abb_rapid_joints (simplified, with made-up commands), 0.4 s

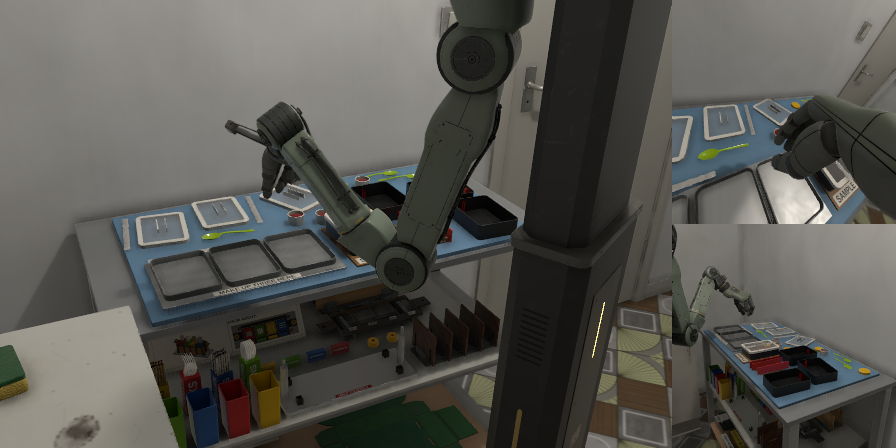R joints -17 8 130 -46 -110 68, 548 -3 1000, 35 1 -94, 29 -95 10, 16, tips 20 39 149, 31 73 150, 8 74 150, -14 49 80. Torso joints 648. Base. Camera -414 986 1599, 55 -70 -45, -78 -62 1
MoveAbsJ [-17.5,8.4,130.3,-46.0,-110.2,68.2], v10, fine, tool0;
g_MoveTo 16.0;
Set_thumb [19.9,38.6,148.9];
Set_index [30.8,73.4,150.3];
Set_middle [8.1,73.9,150.0];
Set_ring [-13.6,48.7,80.1];
Set_torso [648.4];
Set_base [0.0,0.0,0.0];

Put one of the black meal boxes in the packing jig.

MoveAbsJ [-5.6,6.6,131.1,-45.5,-109.9,65.2], v300, fine, tool0;
g_MoveTo 16.2;
Set_thumb [19.8,38.7,148.9];
Set_index [30.8,73.4,150.4];
Set_ring [-13.6,48.7,80.2];
